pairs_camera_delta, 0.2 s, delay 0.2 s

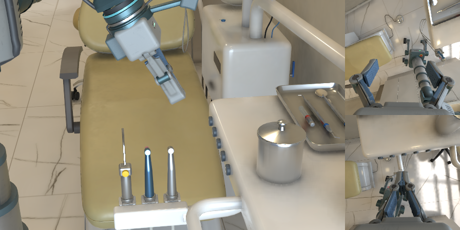R 3 -35 889, 49 78 40, 0 46 -89, 0. L 167 -279 1063, 2 89 45, -31 43 -85, 96. Camera 1433, -2 -89 -45

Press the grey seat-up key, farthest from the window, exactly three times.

R: position x=-7 y=-9 z=+72 rotation rx=-0.7 ry=-1.2 rz=-8.5 grip=+1 | L: position x=+0 y=+0 z=+1 rotation rx=+0.0 ry=+0.0 rz=-0.1
